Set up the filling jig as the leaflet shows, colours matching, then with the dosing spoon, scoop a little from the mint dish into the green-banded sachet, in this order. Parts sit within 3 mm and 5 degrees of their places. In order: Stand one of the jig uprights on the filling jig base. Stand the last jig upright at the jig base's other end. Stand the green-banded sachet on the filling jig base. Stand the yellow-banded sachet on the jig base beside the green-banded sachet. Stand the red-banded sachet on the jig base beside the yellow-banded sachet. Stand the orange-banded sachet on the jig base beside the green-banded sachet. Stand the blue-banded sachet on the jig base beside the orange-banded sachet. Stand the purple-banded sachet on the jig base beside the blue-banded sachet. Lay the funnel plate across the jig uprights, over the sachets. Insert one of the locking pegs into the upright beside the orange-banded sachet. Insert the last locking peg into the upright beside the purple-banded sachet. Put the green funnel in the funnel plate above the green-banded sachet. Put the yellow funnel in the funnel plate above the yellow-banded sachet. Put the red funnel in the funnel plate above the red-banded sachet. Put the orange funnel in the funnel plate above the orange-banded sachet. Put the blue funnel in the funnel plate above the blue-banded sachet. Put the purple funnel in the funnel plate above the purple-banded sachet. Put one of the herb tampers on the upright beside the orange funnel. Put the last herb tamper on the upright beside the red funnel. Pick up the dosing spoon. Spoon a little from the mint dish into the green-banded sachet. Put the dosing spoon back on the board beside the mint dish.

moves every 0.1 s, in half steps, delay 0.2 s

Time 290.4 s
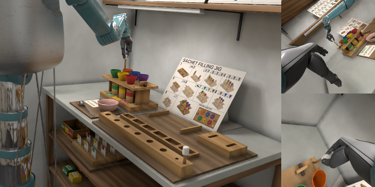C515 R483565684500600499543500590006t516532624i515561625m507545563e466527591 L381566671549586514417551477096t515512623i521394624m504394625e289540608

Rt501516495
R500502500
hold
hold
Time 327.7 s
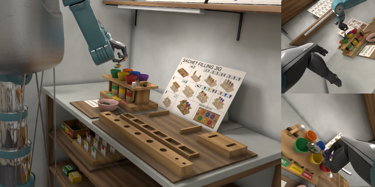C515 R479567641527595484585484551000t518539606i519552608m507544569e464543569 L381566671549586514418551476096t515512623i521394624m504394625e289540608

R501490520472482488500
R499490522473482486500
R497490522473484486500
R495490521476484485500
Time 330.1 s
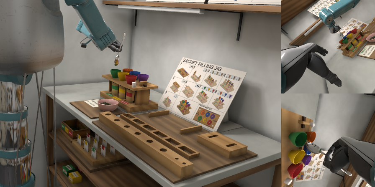C515 R476552649571555456554499584000t518539606i519552608m507544570e460536583 L381566672550586514418551477096t515512623i521394624m504394625e289540608

R513540396518510516500e461562382
R511548398518510516500e450552376
R512552400518510513500e454538374
R512556403518510513500
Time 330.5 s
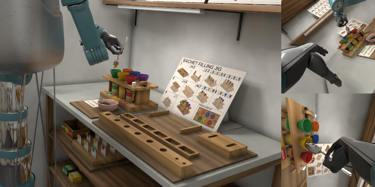C515 R478558628559570461560494580000t518539606i519552608m507544570e453550559 L381566671550586514418551477096t515512623i521394624m504394625e289540608

R511564409517508514500
R508572417515508513500
R508580427513506509500
R506586440511506508500
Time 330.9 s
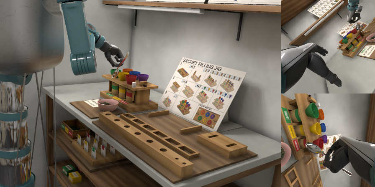C515 R480571608549581467565491575000t518539606i519552608m507544570e449552533 L381566671550586514418552477096t515512623i521394624m504394625e289540608

R505580459507504507500
R502566477504502505500
R500544490
R500524497
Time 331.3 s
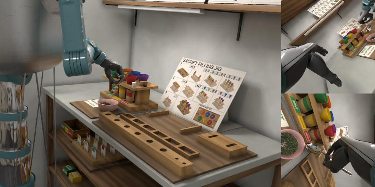C515 R481588597543586471569490572000t518539606i519552608m507544570e447549519 L381566671550586514418551477096t515512623i521394624m504394625e289540608

R500512500
R500506500
hold
hold
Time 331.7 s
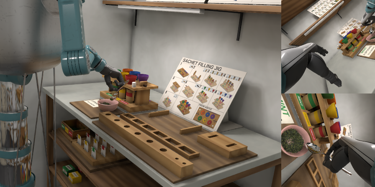C515 R481594596543586472569490572000t518539606i519552608m507544570e447549519 L381566671549586514418551476096t515512623i521394624m504394625e289540608

R498508503496504499500e502504514
R497516508490508500500
R496524509487508501500
R496526509489508502500
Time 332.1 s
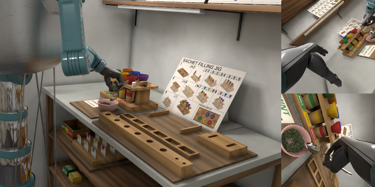C515 R481595596542585469570491571000t518539606i519552608m507544570e447550522 L381566671549586514418551477096t515512623i521394624m504394625e289540608

R495526507
R498528503500502503500
R498528503505500503500
R494524508507500505500
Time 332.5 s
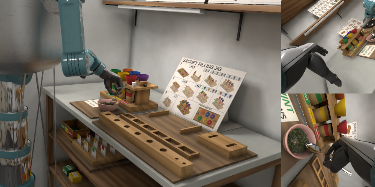C515 R480600598540583462573496568000t518539606i519552608m507544570e445551527 L381567671549586514418551476096t515512623i521394624m504394625e289540608

R491518513510500507500
R487514518513500509500
R486512517516500512500
R489510512521500512500
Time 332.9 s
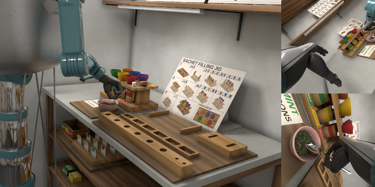C515 R479605600536587467574495568000t518539606i519552608m507544570e444552527 L381567671549586514418551477096t515512623i521394624m504394625e289540608

R494510505522500513500
R497510500521500515500
R500510497523500516500
R502508497523500516500
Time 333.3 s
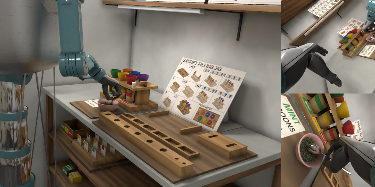C515 R476608603528594480574492567000t518539606i519552608m507544570e444551523 L381566671549586514418551477096t515512623i521394624m504394625e289540608

R503508495523500516500
R503506495524500515500
R503504495524500515500
R501504496523498516500
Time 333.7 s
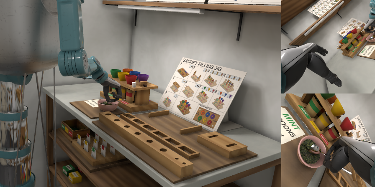C515 R476610603516599496575490565000t518539606i519552608m507544570e445548516 L381566671550586514418551477096t515512623i521394624m504394625e289540608

R502504497521500515500e517484473
R502502497521500515500
R502498497523500516500
R503498495523500516500
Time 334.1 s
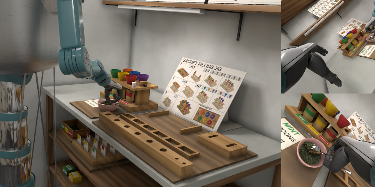C515 R476611603505599513576488563000t518539606i519552608m507544570e448545510 L381566671549586514418551477096t515512623i521394624m504394625e289540608

R503498495524500515500
R505498493522500513500
R506494492518500513500
R506488492515500510500
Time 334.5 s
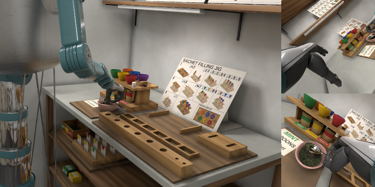C515 R476610602494595529578486561000t518539606i519552608m507544570e449542505 L381566671549586514418551477096t515512623i521394624m504394625e289540608

R506488492510500507500
R505488493507500505500
R503490495
hold
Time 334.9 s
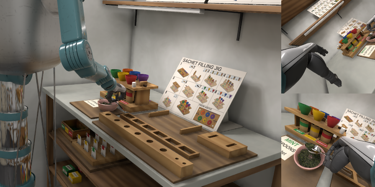C515 R477608601487592538579486560000t518539606i519552608m507544570e451539502 L381566671549586514418551477096t515512623i521394624m504394625e289540608

R501498498
hold
hold
hold
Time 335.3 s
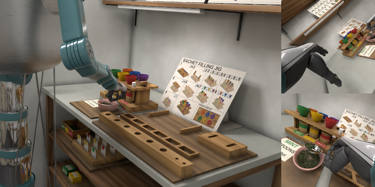C515 R478607600487591539579486560000t518539606i519552608m507544570e452539501 L381566671549586514418551477096t515512623i521394624m504394625e289540608

R499480502
R499458504
R500434514500504500500
R499418529501508498500
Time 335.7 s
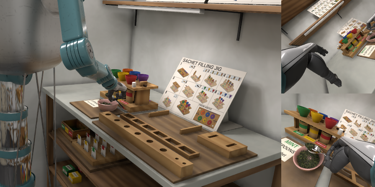C515 R478604601487591539579486560000t518539606i519552608m507544570e453537500 L381566671549586514418551477096t515512623i521394624m504394625e289540608

R498414548500514497500e503518527
R498422565500520497500e495538555
R498436582500524497500
R498448592499526494500
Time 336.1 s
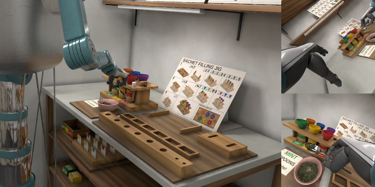C515 R478587608491591540583485554000t518539606i519552608m507544570e453541505 L381566671549586514418551476096t515512623i521394624m504394625e289540608

R496458595499526494500
R494464594498526496500e480536625
R496474578498522496500e505518604
R498486558501518496500e515506575
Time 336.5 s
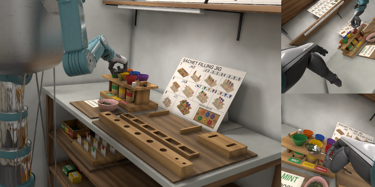C515 R477577628501592540591483537000t518538606i519552608m507544570e447552530 L381567671549586514417551476096t515512623i521394624m504394625e289540608

R498498533501510498500e516500543
R498504516500504500500e513498519
R501506506e508498506
R502504501e504498501
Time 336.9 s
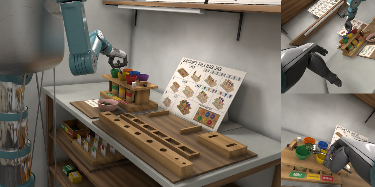C515 R477574638508592539594481527000t518538606i519552608m507544570e450552541 L381567671549586514418551476096t515512623i521394624m504394625e289540608

hold
R500502500
hold
hold
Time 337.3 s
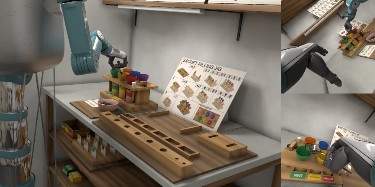C515 R477575639508592539595481526000t518538606i519552608m507544570e451552541 L381566671549586514418551477096t515512623i521394624m504394625e289540608

R500496500494500498500
R498492499486500495500
R498488499479500492500
R499484502473500490500
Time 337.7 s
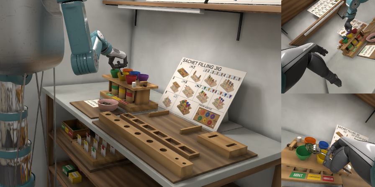C515 R477575639509593536594481527000t518538606i519552608m507544570e451552543 L381566671549586514418551477096t515512623i521394624m504394625e289540608

R499482504468500490500
R500482507468498490500
R500482510468494490500
R502482511467494491500
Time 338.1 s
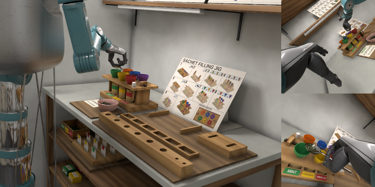C515 R478572638516597516593480531000t518538606i519552608m507544570e451551554 L381566671549586514418551476096t515512623i521394624m504394625e289540608

R501482513467494491500
R501484513468494490500
R501486516468492490500
R500486517468490490500
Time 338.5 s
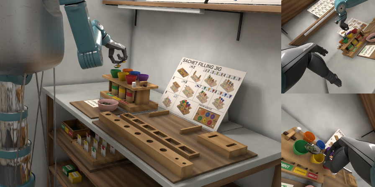C515 R478568640522597494590482540000t518538606i519552608m507544570e453548565 L381566671549586514418551476096t515512623i521394624m504394625e289540608

R499488519469488488500
R499488519469488488500
R498488520469488488500
R497488522472488488500
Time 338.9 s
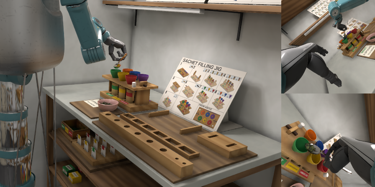C515 R478565643532591473585485551000t518538606i519552608m507544570e454544575 L381566671549586514418551476096t515512623i521394624m504394625e289540608

R494490523472488488500
R494490523472488485500
R494492523472488485500
R491494523473488486500
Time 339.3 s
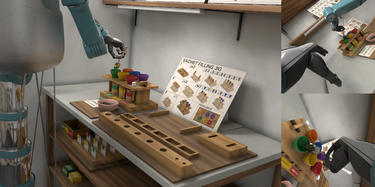C515 R478562647543580458579489561000t518538606i519552608m507544570e453539584 L381566671549586514418551476096t515512623i521394624m504394625e289540608

R489494522474488484500
R489492522474490484500
R492494519478492487500
R492496514483492490500
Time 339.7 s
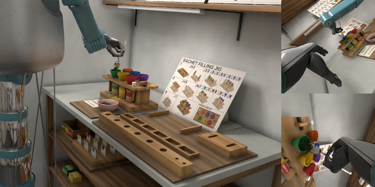C515 R477560651556564447572494569000t518538606i519552608m507544570e450534591 L381567671549586514417551476096t515512623i521394624m504394625e289540608

R494498508490494493500
R499498504495496497500
R499500502
R499500502
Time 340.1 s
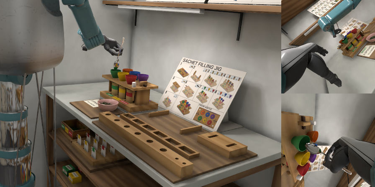C515 R476559654563553443569497573000t518538606i519552608m507544570e449532594 L381566671549586514418551477096t515512623i521394624m504394625e289540608

hold
hold
hold
R500500500498500499500
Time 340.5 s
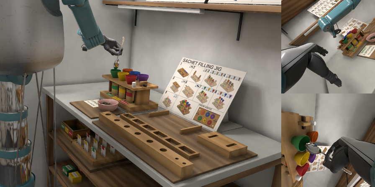C515 R476559654563553443568497573000t518538606i519552608m507544570e448532594 L381566671549586514418551477096t515512623i521394624m504394625e289540608

R500498500
R498482496502500501500e512496501
R494468491507500505500e516500494
R485474480515502510500e506518477
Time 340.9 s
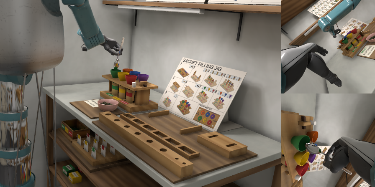C515 R475559654563553443568497573000t518538606i519552608m507544570e449532594 L381567671549586514418551476096t515512623i521394624m504394625e289540608

R473494466523502516500e493540458
R469512458529502518500e491546444
R468524455530502519500
R469530454530502519500
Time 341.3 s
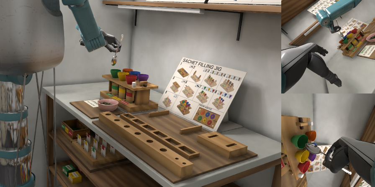C515 R471556649557565451569494572000t518538606i519552608m507544570e449539586 L381567671550586514418551476096t515512623i521394624m504394625e289540608

R469534454530504519500
R468534455530504519500
R466534454530502519500
R466534454530502519500
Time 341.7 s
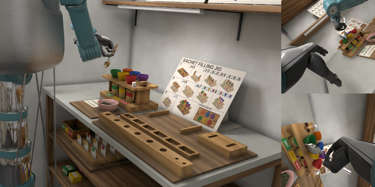C515 R464563640546583467572487569000t518538606i519552608m507544570e448547571 L381566671550586514418551477096t515512623i521394624m504394625e289540608

R466536454529502521500
R469536454529502521500
R469536454530502519500
R466540454530502519500
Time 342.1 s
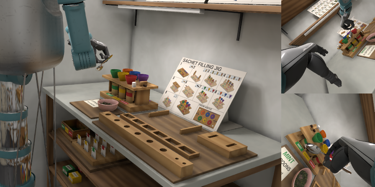C515 R456571631532594487575483565000t518538606i519552608m507544570e445552553 L381566671550586514418551477096t515512623i521394624m504394625e289540608

R466546454530502519500e504498405
R469554454530500519500
R469564454530500519500
R468576455529502521500
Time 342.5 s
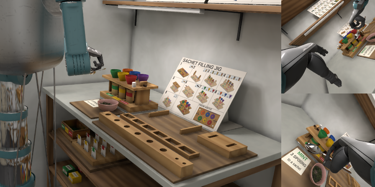C515 R449580622518598509578480559000t518538606i519552608m507544570e445552532 L381566671550586514418551477096t515512623i521394624m504394625e289540608

R469588458528502520500
R476596465524500515500e503484448
R481598472518500513500e500490473
R490586483511500508500e495498494
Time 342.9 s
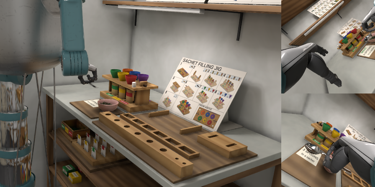C515 R442597613505596529581479554000t518538606i519552608m507544570e445548516 L381566671550586514418551477096t515512623i521394624m504394625e289540608

R494566491507500505500e493502507
R497542498e494504508
R500522500e495504507
R500510500e499502504
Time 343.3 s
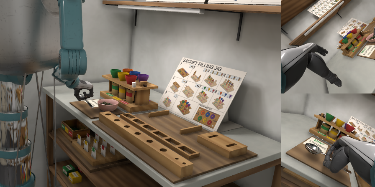C515 R439614610500593536582479553000t518538606i519552608m507544570e444548516 L381566671549586514418551477096t515512623i521394624m504394625e289540608

R500506500
hold
hold
hold
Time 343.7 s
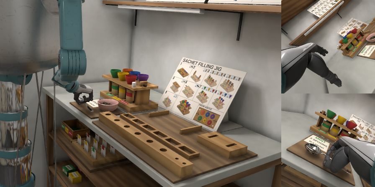C515 R439616610500593536582479553000t518538606i519552608m507544570e444549517 L381566671549586514418551477096t515512623i521394624m504394625e289540608

R500510500498502503500
R500522500497504505500
R500522500496504502500
R500514500
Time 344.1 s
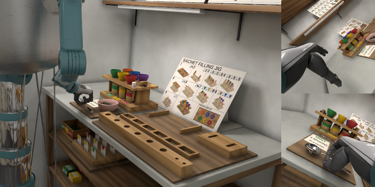C515 R439618610499594535583482552000t518538606i519552608m507544570e443549518 L381566671549586514418551477096t515512623i521394624m504394625e289540608

R500508500
R500506500
hold
R500504500499500502500
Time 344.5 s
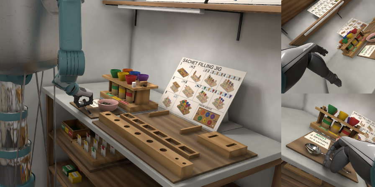C515 R439620610499594534584482552000t518538606i519552608m507544570e442549519 L381566671549586514418551477096t515512623i521394624m504394625e289540608

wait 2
Rt499501500
Rt500501500i500499499
Rt500499500i500501500
Rt500498500i500502500
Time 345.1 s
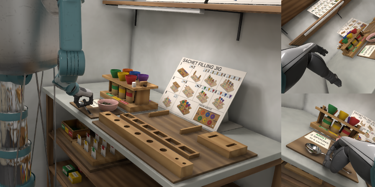C515 R439620610499594534584482552000t518538606i519552608m507544570e442549519 L381566671549586514418551477096t515512623i521394624m504394625e289540608

Rt500497500i500502500
Rt500497500i500503500
Rt500494501i499508501m500500501
Rt499490501i498514500m500500502
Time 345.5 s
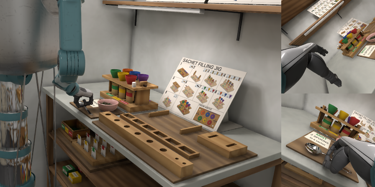C515 R439621610499594534584483552000t518536606i519554607m507544570e442549519 L381566671549586514418551476096t515512623i521394624m504394625e289540608

Rt498485501i497516500m500500503
Rt498488501i498513500m499500503
hold
Rt500498500
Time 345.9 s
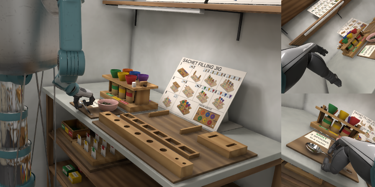C515 R439621610499594534584483552018t517524607i517570608m507544572e442549519 L381566671549586514418551477096t515512623i521394624m504394625e289540608

Rt500499499m500500501
hold
hold
hold
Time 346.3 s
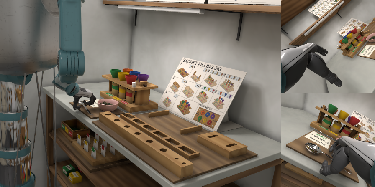C515 R439621610499594534584483552024t516520607i516574608m506544574e442549519 L381566671549586514418551477096t515512623i521394624m504394625e289540608

R500482500
R500460500t500498501i500503500
R498440499
R497426498t500498500e511490478
